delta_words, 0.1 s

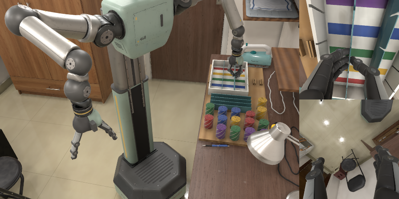R -245 692 657, 0 100 0, 77 0 64, 126, tips 0 -75 145, 23 74 147, 0 74 147, -23 74 147. L 503 1047 1564, 5 100 -2, -97 6 25, 0, tips 0 9 145, 23 -6 147, 0 -6 146, -23 -6 147. Base. Camera 1880, -4 61 79, 100 7 0

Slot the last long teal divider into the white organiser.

R right 0 L down 8 tipleft 1t500485493i500509496m500510496r500510496 B500500500
